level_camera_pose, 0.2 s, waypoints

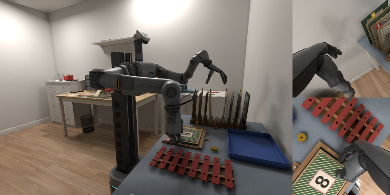R 144 302 638, 33 72 61, -30 69 -66, 24, tips 17 27 123, 25 67 125, 6 68 125, -13 41 62. L 503 115 1097, 0 100 0, -89 0 46, 96, tips 17 13 122, 29 -106 123, 6 -107 125, -18 -107 121. Base. Camera 348, -1 19 98, 100 3 0
R536576409533572561470569434024t500500500i500500500m500500500r500500500 L626529524500600500411500546096t500500500i500500500m500500500r500500500 B500500500

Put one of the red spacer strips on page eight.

R535575405528581552468559426026t500498500i500501500m500501500r500500503
